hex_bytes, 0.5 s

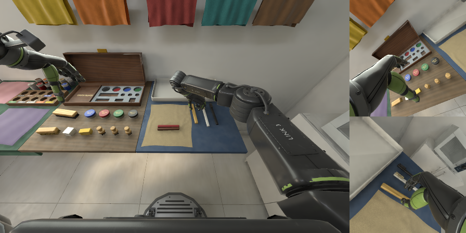R 120 480 488, 0 100 0, 100 0 8, 29, tips 15 25 125, 24 68 126, 6 69 125, -10 40 66, -22 39 60. L -358 242 341, 0 100 0, 0 0 -100, 96, tips 15 12 123, 21 -106 124, 4 -106 125, -13 -107 122, -28 -104 102. Base. Head 0 49. Camera 1330, 0 75 66, 100 0 0

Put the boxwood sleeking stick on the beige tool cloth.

80281B92A800800800B23800800800800800800800800800800800800800800800800800800800800800000800800800800800800800800800800800800800800800800800800800800
